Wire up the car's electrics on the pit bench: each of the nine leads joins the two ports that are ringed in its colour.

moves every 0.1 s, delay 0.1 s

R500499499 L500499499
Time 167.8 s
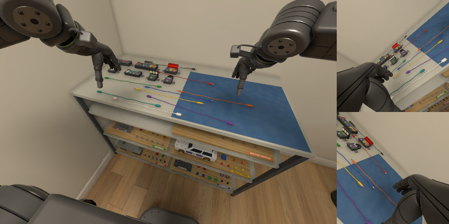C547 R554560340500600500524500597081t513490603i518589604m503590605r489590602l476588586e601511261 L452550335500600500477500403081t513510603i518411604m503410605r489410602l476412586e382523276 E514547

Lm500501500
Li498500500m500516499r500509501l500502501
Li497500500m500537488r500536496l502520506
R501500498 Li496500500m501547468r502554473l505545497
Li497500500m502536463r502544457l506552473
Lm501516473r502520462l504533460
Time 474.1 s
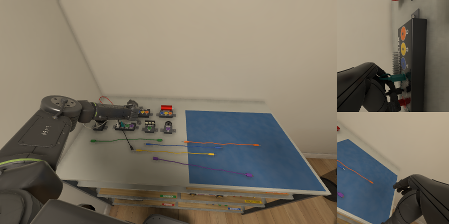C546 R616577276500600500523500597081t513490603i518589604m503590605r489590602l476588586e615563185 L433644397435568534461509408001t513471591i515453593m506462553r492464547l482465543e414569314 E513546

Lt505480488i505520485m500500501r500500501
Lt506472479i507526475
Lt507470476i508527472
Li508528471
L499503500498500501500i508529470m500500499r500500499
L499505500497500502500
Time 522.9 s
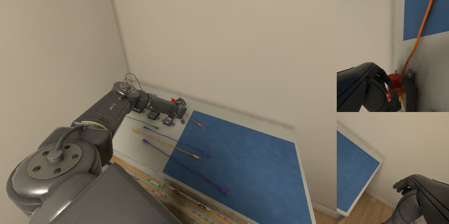C546 R624577225500600500559500581081t513490603i518589604m503590605r489590602l476588586e588563141 L511643404458572555428510431007t515474591i515447591m506463559r492466554l482468548e454570339 E537546

L506478498490501502500i500499500m500501503r500500501
L504486499493501502500
L501493500496500501500t500499500
Li500501500
L499499499
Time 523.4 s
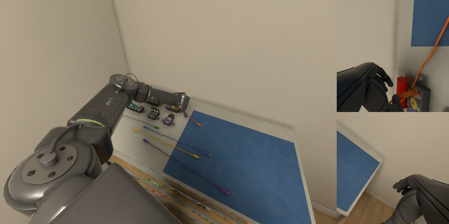C546 R624577225500600500559500581081t513490603i518589604m503590605r489590602l476588586e588563141 L513637403456576547427500432009t515476590i515445591m506464563r492466555l482468550e454566340 E537546

hold
hold
Lt500496500i501505500
hold
hold
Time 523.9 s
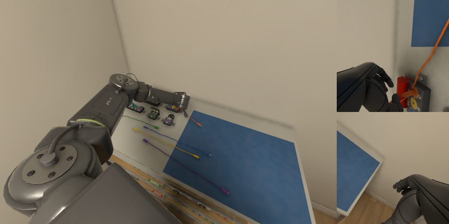C546 R624577225500600500559500581081t513490603i518589604m503590605r489590602l476588586e588563142 L513637403456576547427500431004t515473591i515449592m506464563r492466555l482468550e455566340 E537546

Lt500498500i500505500
hold
Lt500498500i500505500
Lt500497500i501505500
Lt500496500
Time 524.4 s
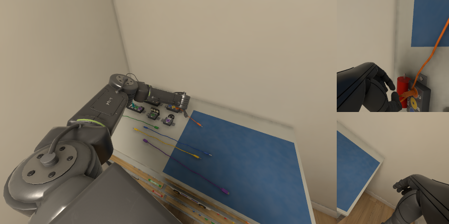C546 R624577225500600500559500581081t513490603i518589604m503590605r489590602l476588586e588563142 L513637403456576547427500431000t515470591i516456592m506464563r492466555l482468550e455566340 E537546

Lt500496500
Lt500496500
L497499501t500496500
L494497504t500499499i500502499
L491497506t500498498i500504498m500500498r500500499l500499499
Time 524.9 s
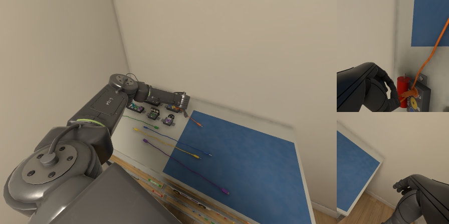C546 R624577225500600500559500581081t513490603i518589604m503590605r489590602l476588586e588563142 L513637403456576547427500431000t515466591i516457592m506464563r492466555l482468550e454566340 E537546

L490499507r500500498
L492503506m500500497r500500497l500500498
L494508504l500500498
L497511502m500500498r500500498
L499512501t501496498i501504497r500499499l500499499
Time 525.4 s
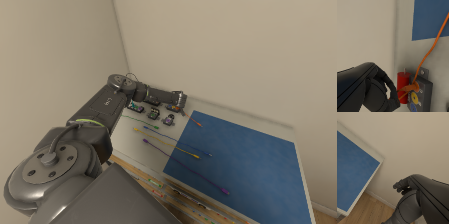C546 R624577225500600500559500581081t513490603i518589604m503590605r489590602l476588586e588563142 L510638406456576547427500431000t514467590i516458591m506464559r492466552l482467547e453567340 E537546

L499513501t502491496i502508495m500500498r500499499l500499499
L499515501t502488494i502510493m500500497r500500498l500499498
L499514500r500500498
Lm500500497r500500498l500499498
L500508500i502510493r500500498
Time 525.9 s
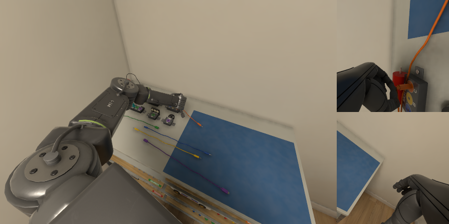C546 R624577226500600500559500581081t513490603i518589604m503590605r489590602l476588586e589563143 L510641407456576547427501431000t514466590i517459591m506464556r492466550l482466545e455569341 E537546

Lm500499498r500499498l500499498
hold
Lm500499499
Lm500499499r499499499
hold
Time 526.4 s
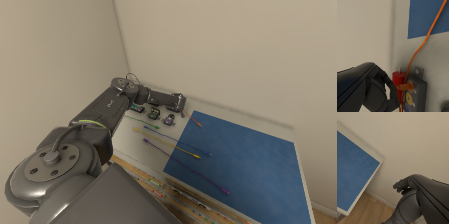C546 R624577226500600500559500581081t513490603i518589604m503590605r489590602l476588586e589563143 L510641408456577547427501431000t514466590i516459591m506462553r492465548l482465543e455569341 E537546

hold
hold
hold
hold
hold
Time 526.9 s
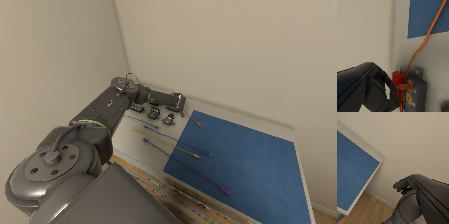C546 R624577226500600500559500581081t513490603i518589604m503590605r489590602l476588586e589563143 L510641408456577547427501431000t514466590i516459591m506462553r491464547l482465543e455569341 E537546

hold
hold
hold
hold
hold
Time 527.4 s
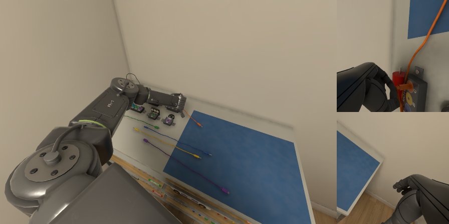C546 R624577226500600500559500581081t513490603i518589604m503590605r489590602l476588586e589563143 L510641408456577547427501431000t514466590i516459591m506462553r491464547l482465543e455569341 E537546

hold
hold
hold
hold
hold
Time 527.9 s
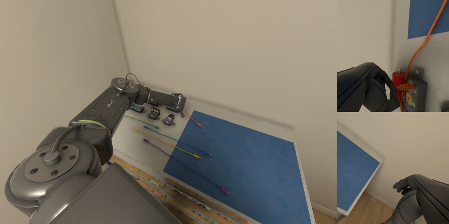C546 R624577226500600500559500581081t513490603i518589604m503590605r489590602l476588586e589563143 L510641408456577547427501431000t514466590i516459591m506462553r491464547l482465543e455569341 E537546

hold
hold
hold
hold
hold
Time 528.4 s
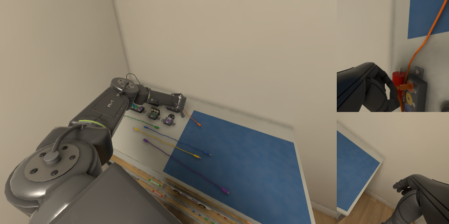C546 R624577226500600500559500581081t513490603i518589604m503590605r489590602l476588586e589563143 L510641408456577547427501431000t514466590i516459591m506462553r491464547l482465543e455569341 E537546

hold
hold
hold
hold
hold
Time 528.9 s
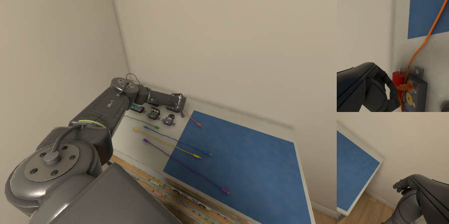C546 R624577226500600500559500581081t513490603i518589604m503590605r489590602l476588586e589563143 L510641408456577547427501431000t514466590i516459591m506462553r491464547l482465543e455569341 E537546

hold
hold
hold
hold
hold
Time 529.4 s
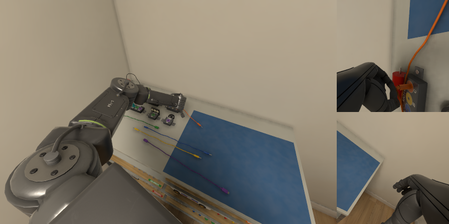C546 R624577226500600500559500581081t513490603i518589604m503590605r489590602l476588586e589563143 L510641408456577547427501431000t514466590i516459591m506462553r491464547l482465543e455569341 E537546

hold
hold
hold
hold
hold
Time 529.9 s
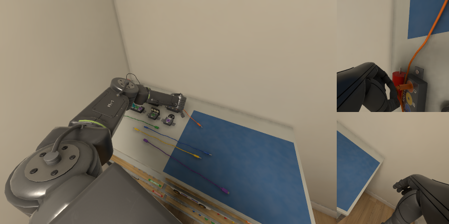C546 R624577226500600500559500581081t513490603i518589604m503590605r489590602l476588586e589563143 L510641408456577547427501431000t514466590i516459591m506462553r491464547l482465543e455569341 E537546

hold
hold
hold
L503494496
L507480492499500500500t502492496i501506496m500501501r500500501l500501501e497485503
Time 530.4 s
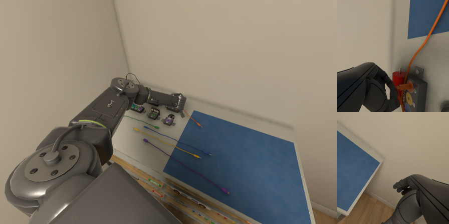C546 R624577226500600500559500581081t513490603i518589604m503590605r489590602l476588586e589563143 L510641407456577547427500431000t514466590i516459591m506462553r491464547l482465543e455569341 E537546

L511465487497500497500t501503500i499494499m500501504r500500503l501502502
L514458482495500495500t500514501i498482500m499501507r500502507l500501504
L515463477490501491500t500518501i498480501m499499506r500501504l501502505
L515473477486502488500i498485501m500500505
L515482478482502485500m500500503r500500502l501501503
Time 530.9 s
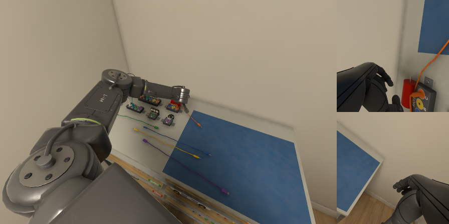C546 R624577225500600500559500581081t513490603i518589604m503590605r489590602l476588586e588563142 L516628399464584540426500432018t514482591i514439591m505463560r491466553l482467548e449560341 E537546

L516487479481502484500m500501502
L516488479481503484500
L516489478481503484500r500500501
L516493477481503484500e495496500
L516498478481502484500
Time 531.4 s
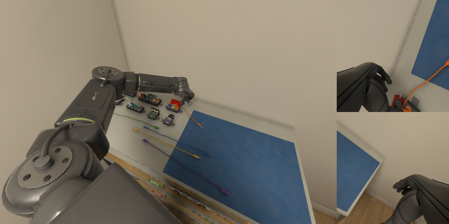C546 R624577225500600500559500581081t513490603i518589604m503590605r489590602l476588586e588563142 L524623389486598515424499435021t514484591i514437591m505463562r491466555l482468550e445558340 E537546

L516504478481502485500
L516509479481502485500
L516514479481502485500
L516516479482502484500
L516518478482503484500
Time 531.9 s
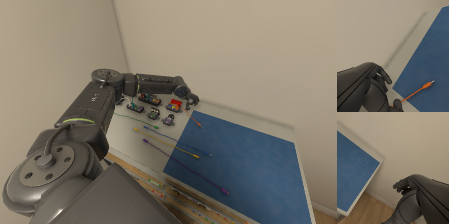C546 R624577225500600500559500581081t513490603i518589604m503590605r489590602l476588586e588563142 L532627379508599488422498438021t514484591i514437591m505464562r491466555l482468550e445562340 E537546

L515519478482503484500
L514524480483502486500
L512530483486501488500
L509535487
L505535492496500496500
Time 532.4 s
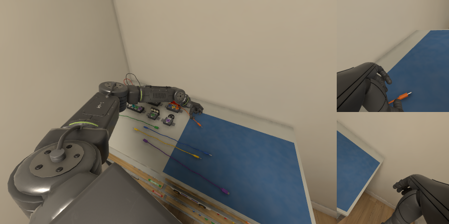C546 R624577225500600500559500581081t513490603i518589604m503590605r489590602l476588586e588563142 L539640370526590465420500441021t514484591i514437591m505464562r491466555l482468550e447574338 E537546

L502525495
L500513498
hold
hold
hold
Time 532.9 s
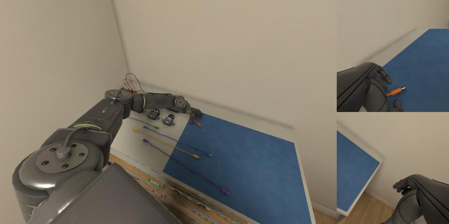C546 R624577225500600500559500581081t513490603i518589604m503590605r489590602l476588586e588563142 L539645370526590465420500441021t514484591i514437591m505464562r491466555l482468550e449578337 E537546

L505508504500502500500t500497500i500503500
L511516508500503500500t500495500i500505500
L514523509500504500500
L513523508i500504500
L508521504t500498500i500502500
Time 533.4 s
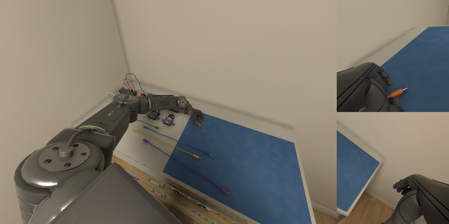C546 R624577225500600500559500581081t513490603i518589604m503590605r489590602l476588586e588563142 L543651373525590463417500444014t514479591i514442591m505464562r491466555l482468550e458584334 E537546

L503517501t500498500
L499510500t500499499i500503499
Li500501500
Lt500498499i501503499
L499502500t500500501i500499501
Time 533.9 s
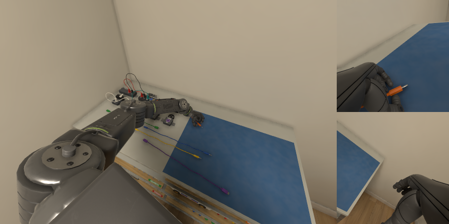C546 R624577226500600500559500581081t513490603i518589604m503590605r489590602l476588586e588563142 L544655373525590464417500444010t515477590i515445591m505464562r491466555l482468550e462587333 E537546

L499502499500501500500
Lt499501501i499498501
Lt499501501i499498501
Li499497501
L499501499t499496501i500504501
hold
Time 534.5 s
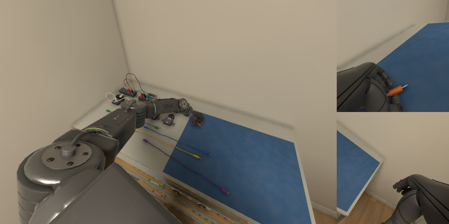C546 R624577226500600500559500581081t513490603i518589604m503590605r489590602l476588586e588563142 L544655373525590464417500444010t515477590i515445591m505464562r491466555l482468550e462587333 E537546

hold
L498501499t500497500i501505500
L498500499i501505500
Li501505500
Lt499498500i500505500
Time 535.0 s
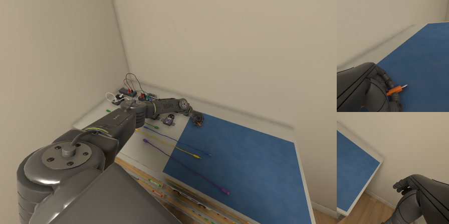C546 R624577226500600500559500581081t513490603i518589604m503590605r489590602l476588586e588563142 L544655373525590464417500444002t515472590i516452592m505464562r491466555l482468550e462587333 E537546

Lt500501500i500501500
Lt500498499i500502498m500500499r500500499l500499499
Lt500497498i501503497m500500497r500500498l500500498
Li500503498
L499500500t500498500i500502500m500500497r500500498l501500498
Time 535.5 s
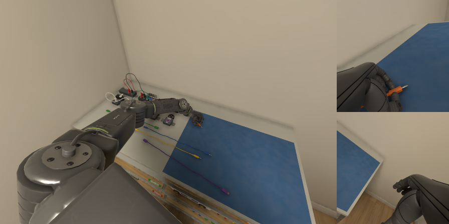C546 R624577225500600500559500581081t513490603i518589604m503590605r489590602l476588586e588563142 L544655373525590464417500445001t515472590i516454591m505464560r491466553l482467548e462587333 E537546

Lt500498500m500500497r500500498l501500498
Lr500500498l500499498
hold
Lt500497499i501503499r500499499
L499498499t500495498i501505498
L498486500t500491496i501508496m500499499r500499499l500499499
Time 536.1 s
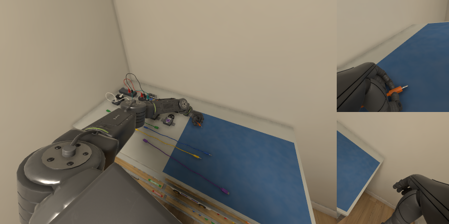C546 R624577226500600500559500581081t513490603i518589604m503590605r489590602l476588586e588563142 L544655373524590464417500445000t515472590i516454592m505464557r492465551l482466546e462587333 E537546

L496472501501499501500t501489495i502509494m500499498r500499498
L487461508504497505500t501493497i501505497m500500498l500499498
L476458516508495509500t501493496i502507496m500500498r500499498
L465461523512494513500t501491496i502508496m500500498r500500498
L459465527514493515500t501490495i501509495m500499498l500500499
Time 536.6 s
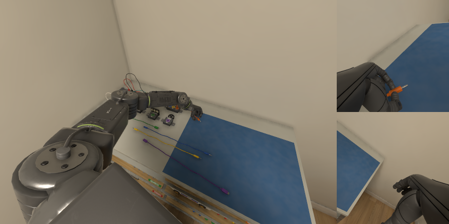C546 R624577225500600500559500581081t513490603i518589604m503590605r489590602l476588586e588563142 L538642378518594472420498441000t515471590i518455592m505463554r492464548l482465544e452575338 E537546

L456467529514492517500t501489494i500510493r500500499e478461508
L456469530514492517500t502487493i498511493
L456469530515492517500t503487493
L456471530515492517500i501511493
L456474530515492518500t503488493
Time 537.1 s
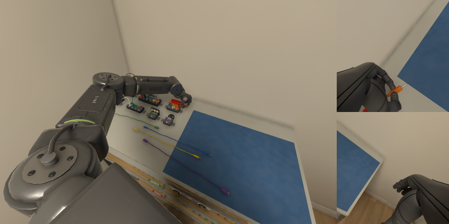C546 R624577225500600500559500581081t513490603i518589604m503590605r489590602l476588586e588563142 L519629391496600494428493431000t514471590i516455592m505462553r492464547l481465543e443561340 E537546

L456480530515492518500
L456488531515491518500e495489500
L456496531515491518500e498494500
L456503531516492518500e500498500
L457507530516492518500e504502501
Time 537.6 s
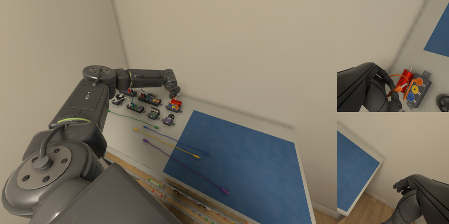C546 R624577225500600500559500581081t513490603i518589604m503590605r489590602l476588586e588563142 L499624405470595513440492421000t515471590i516455592m505462553r492464547l481465543e440557339 E537546

L456509530516492518500
L457510530515492518500
L456511531515492518500
L458513530515492517500
L464520525513493514500
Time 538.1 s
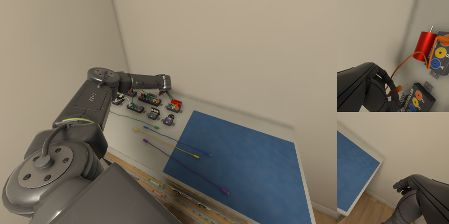C546 R624577225500600500559500581081t513490603i518589604m503590605r489590602l476588586e588563142 L480628419445579528451497413000t515471590i516455592m505462553r492464547l481465543e442561340 E537546

L474527518510495511500
L484530510
L493529504
L498520500
Lt502492496i501508495
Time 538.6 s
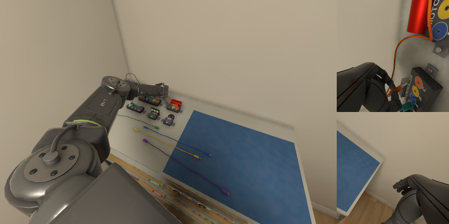C546 R624577225500600500559500581081t513490603i518589604m503590605r489590602l476588586e588563141 L473638424437571532455500410000t515471590i516455592m505462553r492464547l481465543e448568339 E537546

Lt501495498i500505497
L499501499
L499500499
hold
L499503498e504499501
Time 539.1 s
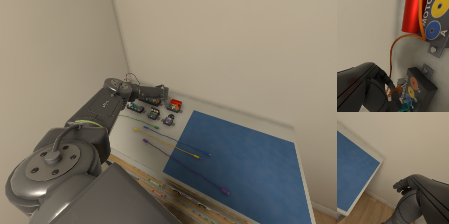C546 R624577225500600500559500581081t513490603i518589604m503590605r489590602l476588586e588563142 L473639424437571532455500411000t516471590i516455592m505462553r492464547l481465543e449569339 E537546

L498509497t501495498i501504498
L497511497t501496498
L496510500i501503498m500500501
L496506503
L497503504t500496498r500500501
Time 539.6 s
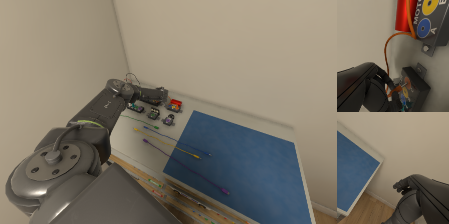C546 R624577225500600500559500581081t513490603i518589604m503590605r489590602l476588586e588563142 L472643424437571532455500410000t516471590i516454592m505462553r492464547l481465543e450571339 E537546

L498502503l501500501
L499502500
L501502498m500501501
hold
L502500498
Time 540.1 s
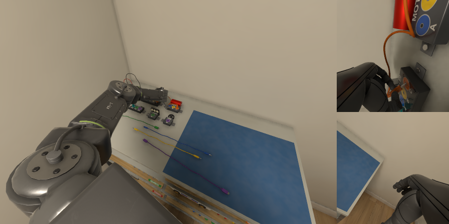C546 R624577225500600500559500581081t513490603i518589604m503590605r489590602l476588586e588563142 L472644425437571532455500411000t515471590i516454592m505463554r492464548l482465544e452572339 E537546

L503499497
L505498496
L506497496
L506498496
L507499496
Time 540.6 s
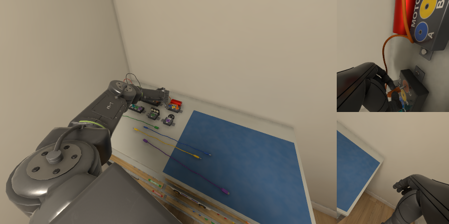C546 R624577225500600500559500581081t513490603i518589604m503590605r489590602l476588586e588563142 L474643424437571532455500411000t515471590i516454592m505463554r492464548l482465544e452571339 E537546

L506500496
hold
hold
hold
hold
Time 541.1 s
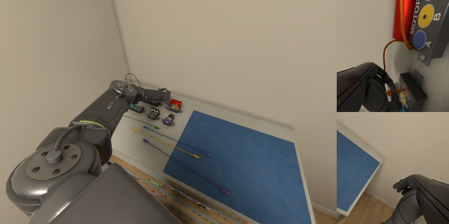C546 R624577225500600500559500581081t513490603i518589604m503590605r489590602l476588586e588563142 L476644423437571532455500411000t515471590i516454592m505463554r492464548l482465544e452571339 E537546

hold
hold
hold
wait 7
L500501498505500500500t500496498i501506497
L500503496509500500500t500495498
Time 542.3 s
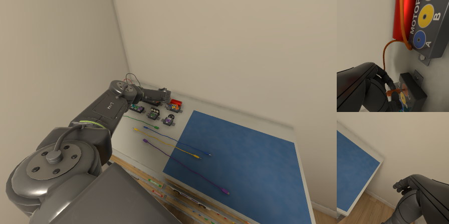C546 R624577225500600500559500581081t513490603i518589604m503590605r489590602l476588586e588563142 L476644423437570532455501410000t515471590i516454592m505463554r492464548l482465544e452571339 E537546

L500503496508500500500m500499499r500500499l500500499
L499502497505500499500t501494497i501507496
L499501499t501492496i501509495
Lm500500499
Lt502490496i501511494
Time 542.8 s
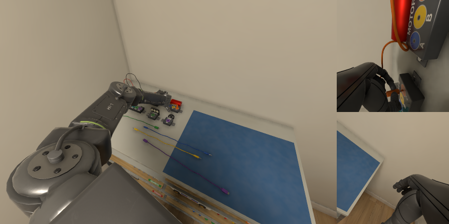C546 R624577225500600500559500581081t513490603i518589604m503590605r489590602l476588586e588563142 L476644422437568537456508411001t514471590i517454592m505462554r492464548l482465543e452573339 E537546

Lt502489495i501511493
Lt503481489i503518486m500500501
Lt505474480i507524477
Lt505477484i506522481m500500499
Lt504481488i505519485r500499498l500499499
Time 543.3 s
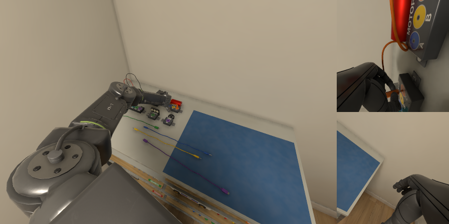C546 R624577226500600500559500581081t513490603i518589604m503590605r489590602l476588586e588563142 L476644422437568538455508411000t514471590i515454593m505462554r492464548l482465543e452573339 E537546

L499501499t503483490i504517487
L499503499499500501500t504480487i505519484r500499499
L499505499500500501500t503483490i504517487
L499507499501500500500t504480487i505520484
L498508498502500499500t504478484i505522481
